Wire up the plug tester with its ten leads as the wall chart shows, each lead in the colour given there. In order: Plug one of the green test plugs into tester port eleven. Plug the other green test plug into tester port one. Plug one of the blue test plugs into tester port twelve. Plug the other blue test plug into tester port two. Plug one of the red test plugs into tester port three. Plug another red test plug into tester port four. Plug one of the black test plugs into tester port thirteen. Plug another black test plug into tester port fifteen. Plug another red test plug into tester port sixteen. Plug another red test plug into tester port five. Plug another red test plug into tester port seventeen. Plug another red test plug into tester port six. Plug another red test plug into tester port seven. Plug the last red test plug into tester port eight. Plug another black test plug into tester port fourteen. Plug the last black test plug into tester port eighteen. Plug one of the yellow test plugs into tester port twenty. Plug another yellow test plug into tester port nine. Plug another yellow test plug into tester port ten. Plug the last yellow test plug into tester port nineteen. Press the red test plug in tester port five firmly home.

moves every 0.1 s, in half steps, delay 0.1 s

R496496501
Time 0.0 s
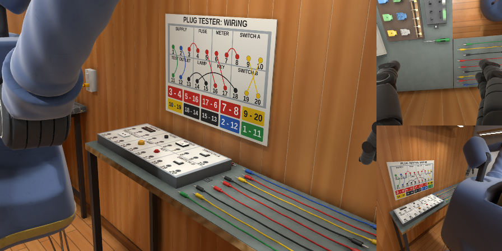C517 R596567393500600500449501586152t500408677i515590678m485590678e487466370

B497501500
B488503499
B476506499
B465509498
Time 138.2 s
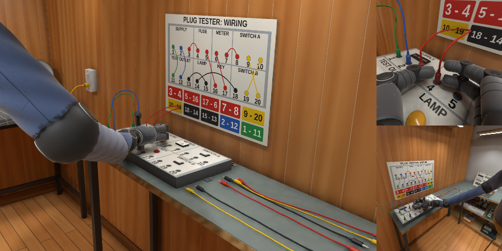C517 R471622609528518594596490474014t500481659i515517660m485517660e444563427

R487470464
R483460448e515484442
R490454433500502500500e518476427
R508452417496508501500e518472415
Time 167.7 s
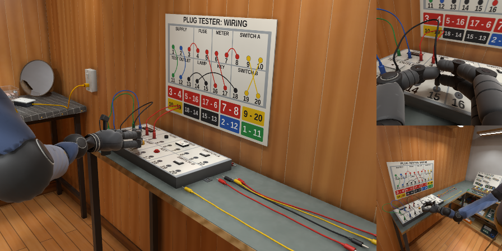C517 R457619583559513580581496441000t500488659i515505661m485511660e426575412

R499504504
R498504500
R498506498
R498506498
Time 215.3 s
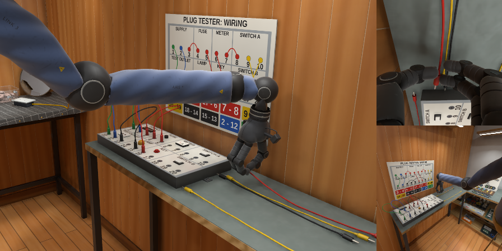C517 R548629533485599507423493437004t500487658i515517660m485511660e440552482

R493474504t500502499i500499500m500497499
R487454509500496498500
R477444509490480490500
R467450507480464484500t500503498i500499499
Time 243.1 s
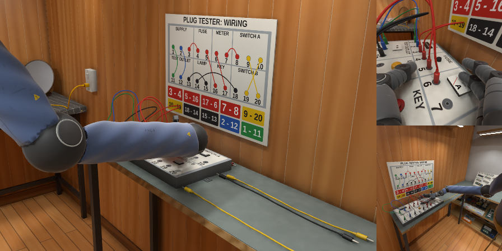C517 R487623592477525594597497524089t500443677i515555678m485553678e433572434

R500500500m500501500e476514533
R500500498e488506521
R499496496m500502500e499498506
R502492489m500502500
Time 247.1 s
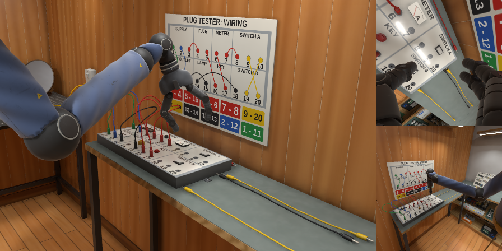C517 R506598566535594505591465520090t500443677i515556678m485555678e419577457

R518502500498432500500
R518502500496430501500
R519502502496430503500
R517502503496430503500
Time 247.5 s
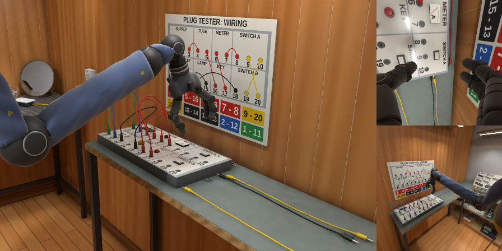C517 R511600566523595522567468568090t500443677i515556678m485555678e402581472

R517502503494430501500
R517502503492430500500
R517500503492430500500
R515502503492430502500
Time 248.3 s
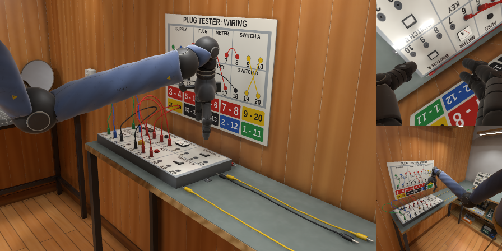C517 R517602567496598521473478594090t500443677i515556678m485555678e407568495

R516506507493436497500
R523510512493448497500
R525518513495466497500
R524522516500484498500
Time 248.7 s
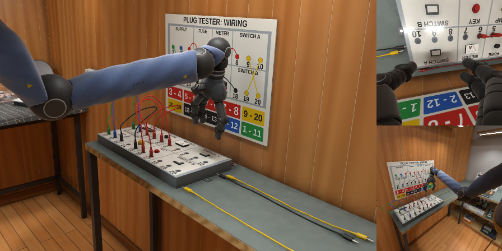C517 R521604569491598515441483579090t500443677i515556678m485555678e417561498

R515518515
R506506507
hold
hold
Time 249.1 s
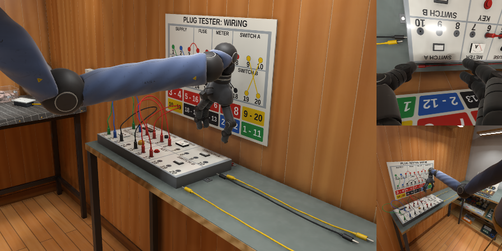C517 R524608571490598515438483576090t500443677i515556678m485555678e420560497

hold
R500506512504500501500
R501514526509500504500
R502522542516500507500
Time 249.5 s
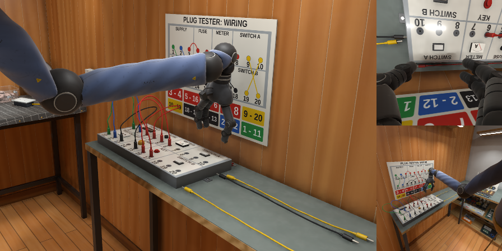C517 R525609573490598517438480576090t500443677i515556678m485555678e420558498

R504528552520502508500
R505536554522502508500
R504540552520502508500e521472514
R501542536515500505500e521480504
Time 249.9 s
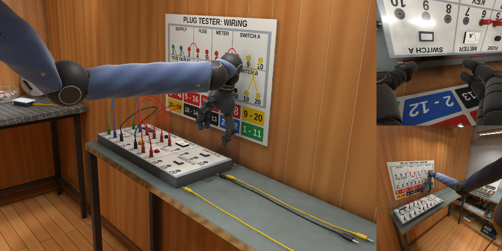C517 R526616583483594530440466573090t500443677i515556678m485555678e424553502

R500542518508500500500e519490494
R499538504e518496486
R496532501
R496528499
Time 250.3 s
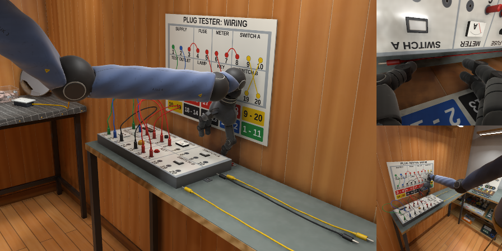C517 R526625587481592535441461571090t500443677i515556678m485555678e426552501

R498524498
R498514500
hold
R496502501t500499500
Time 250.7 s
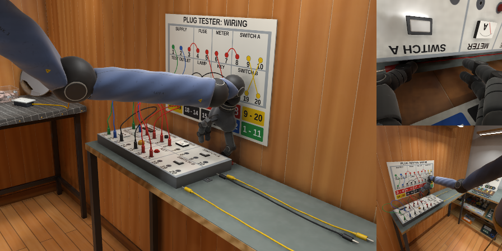C517 R526629587482592534441462571089t500444677i515556678m485555678e427552500

hold
R498502498
R504500487502500502500t500498500
R513500471
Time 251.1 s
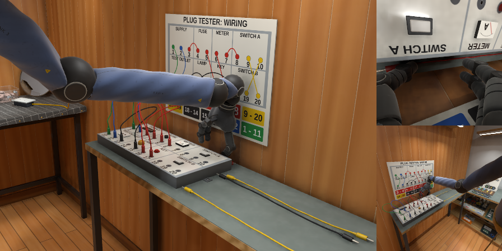C517 R527629586482592534441462571087t500446676i515556678m485555678e427552500

R525500454t500496500
R533500442t500495500
R538500435t500494500
R540500433t500493500
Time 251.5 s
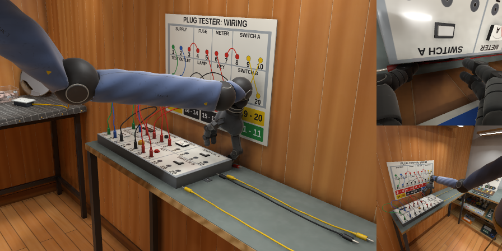C517 R534629576482592535441461571086t500447676i515556678m485555678e430553495

R537500431t500492501
R533500430
R537500429t500491500
R541500432
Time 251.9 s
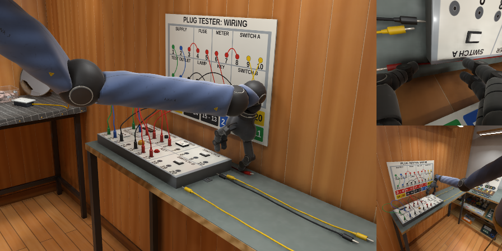C517 R542629562482592535441461571087t500446677i515556678m485555678e435552490

R536500434t500490500
R522500436
R505498452t500491500
R494492469
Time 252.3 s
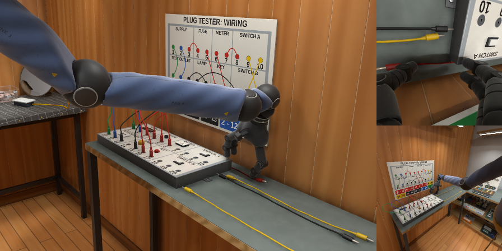C517 R547629550482592535441461571089t500444677i515556678m485555678e439552485

R491476486
R494460493t500494499
R498452498t500501500
R496458501t500506500
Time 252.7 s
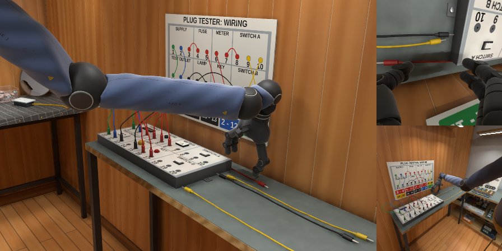C517 R547622548482592536441461571096t500437676i515556678m485555678e436553487

R495474503t500507500
hold
R498496500
hold
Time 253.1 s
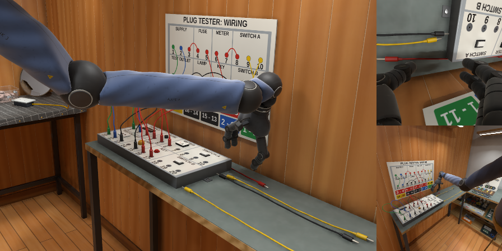C517 R547620548482592535441461571090t500443676i515556678m485555678e436553488

hold
hold
R496494501
R494494501
hold
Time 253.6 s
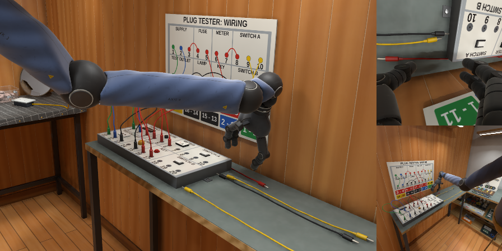C517 R547620548482592535441461571090t500443676i515556678m485555678e436553488

hold
hold
R505492476495516495500t500507500i500492500m500492500
R513486454490532490500t500511498i500488495m500488495
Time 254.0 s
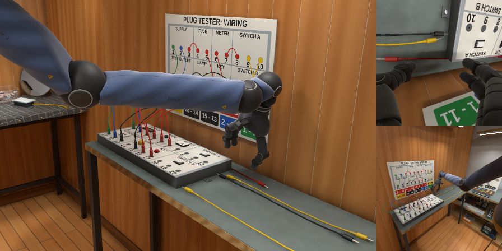C517 R548619545486593534446464576082t500447676i515551678m485551678e434554488

R514484450486548491500t500512494i500488493m500488493
R512484459486560491500t500511489i500487485m500487485
R510488467486568493500t500512485i500488486m500488486
R507492472486570493500t500511489i500489491m500490491
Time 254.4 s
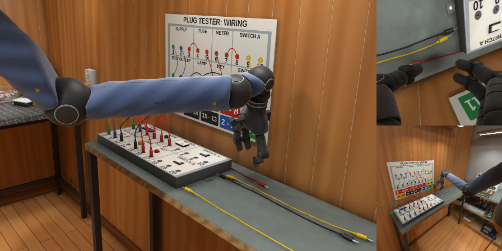C517 R551617536505596526483475595047t500463662i515533662m485533662e426565480

R507492476487570495500i500490497m500490497
R508494478489570496500t500504498i500489499m500489499
R510492480489570498500t500503499i500488499m500488499
R511494482490570500500t500505500i500495500m500494500
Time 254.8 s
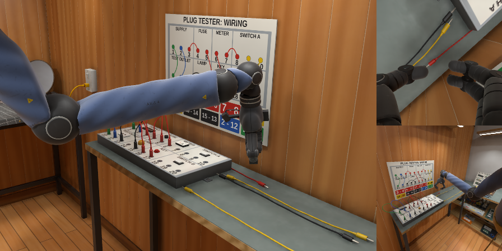C517 R554616531516598511533484593028t500470658i515520660m485520660e425570469

R513496485492570502500t500507500i500495500m500495500
R514500491492570502500t500508500i500499500m500499500
R516502501493566504500t500501499i500498499m500498499
R516506507495558503500t500502500i500499500m500499500
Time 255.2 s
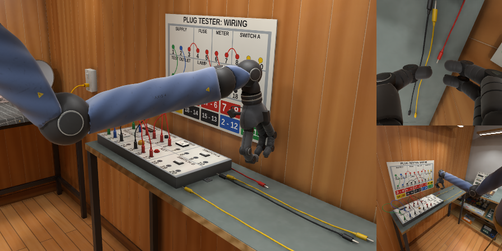C517 R557617529517599498570490571019t500477658i515518660m485518660e434565465

R515506511496544503500t500504500
R510504510496528501500t500505500
R504500507498512500500t500501500i500499500m500498500
Rt500502499i500497499m500497499
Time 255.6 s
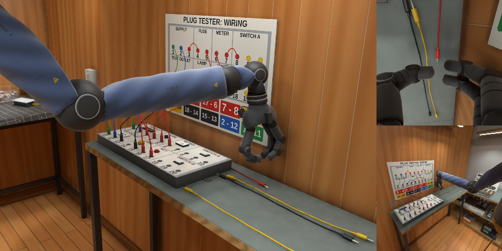C517 R560619531514599492585493553015t500480658i515517660m485516660e439560468

R498496500t500501500i500499500m500499500
Rt500502500m500501500
R498498502i500501500
R495510505
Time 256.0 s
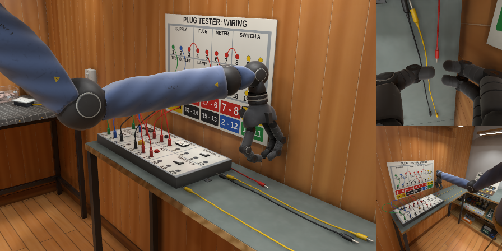C517 R560619531514599492584492553012t500482658i515516660m485517660e439560468

R491526508i500501500
R488546513498498500500
R487560517498498502500e498488533
R487562517e499486535
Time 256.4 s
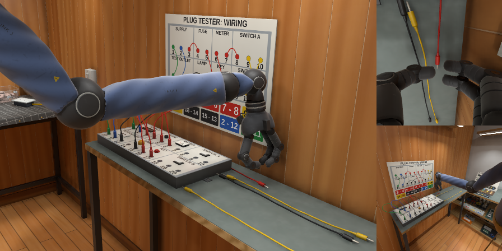C517 R559628533513599491584494554013t500482658i515517660m485517660e438559471

R490558512500498500500
R493544506
R495530503
R496512501
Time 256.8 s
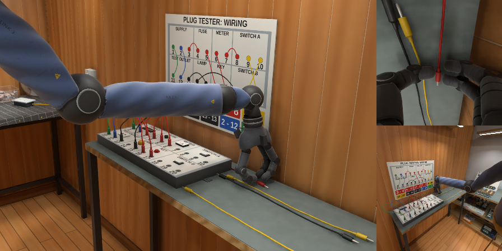C517 R558639535512599491583494555013t500482658i515517660m485517660e438558475

hold
R498496500
hold
hold
hold
R498498500
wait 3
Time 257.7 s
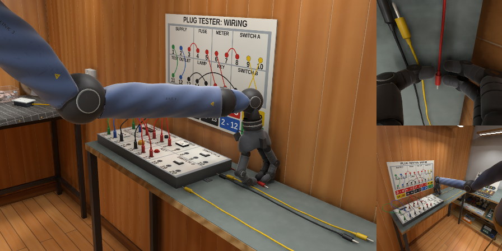C517 R558640535513599492583494555012t500482659i515517660m485517660e437558475

Rt500500501i500500501
R496500501
hold
R496502499
Ri500501501
hold
Rt500499500
hold
Rt500505500i500496501m500495500
Rt500505500
Ri500495500m500495500
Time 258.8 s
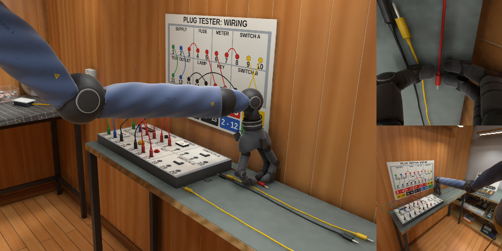C517 R558640535513599492583494555008t500484659i515515660m485515660e437558475

Rt500504500i500495500m500495500
Rm500499500
Rt500498500i500496501
Ri500496501
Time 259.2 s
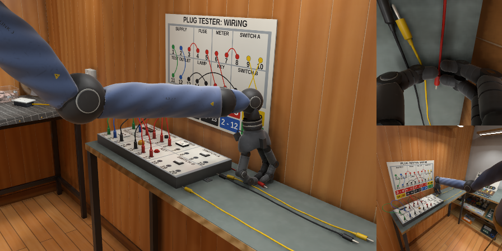C517 R558640535513599492583494555002t500487659i515510659m485512661e437558475

Ri500496501
Ri500496501
R496502499i500496501
Rt500501500i500501501
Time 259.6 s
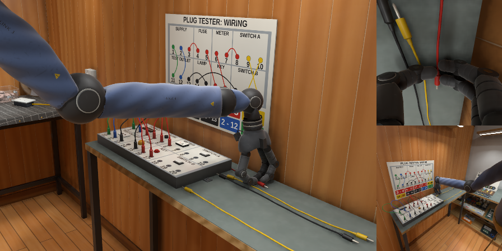C517 R558640535513599492583494555002t500484658i515506659m485512660e438558475

Rt500503499i500500499m500498499
Rt500504498i500499499m500497498
Ri500499500m500497499
Rt500503499
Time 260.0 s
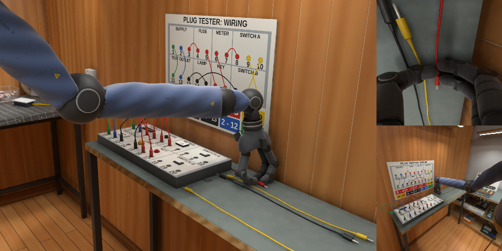C517 R558640535513599492583494555000t500486658i515506659m485511660e438558475

hold
R496496499
R496488499
R498474500
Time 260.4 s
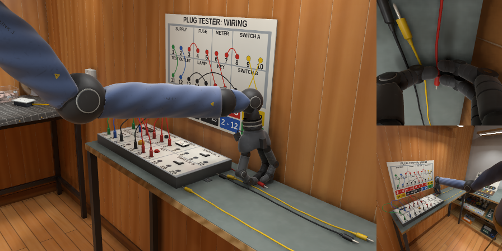C517 R558640535513599492583494555000t500487658i515506659m485511660e437559475

R498458500
R496450501t500501500
R496454499
R498466500
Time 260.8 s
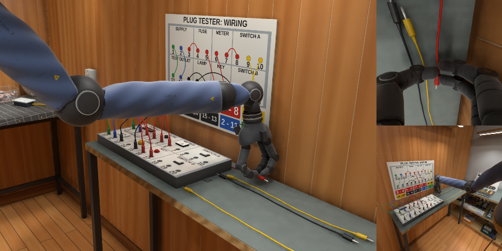C517 R558632535513599492583493555000t500486658i515507660m485511660e437559473

Rt500502499
R498494500
hold
hold
